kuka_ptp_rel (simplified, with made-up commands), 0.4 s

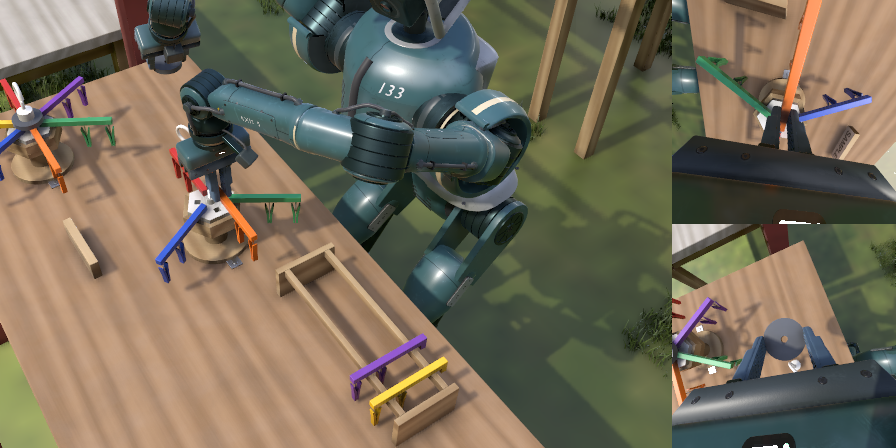R joints 143 57 -126 120 -78 115 -30, 346 -360 978, -9 -51 -85, -98 17 0, 52. L joints 123 10 -109 89 124 -81 159, 423 -12 943, -1 0 -100, 100 -3 -1, 11. Torso joints 250. Base. Camera 809 874 1892, -39 -55 -74, -82 57 1

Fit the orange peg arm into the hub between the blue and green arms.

R: GRIP(42.4)
L: PTP_REL {A1 -1.35, A2 -0.28, A3 -1.02, A4 0.96, A5 -1.41, A6 2.06, A7 1.38}
L: GRIP(0.0)
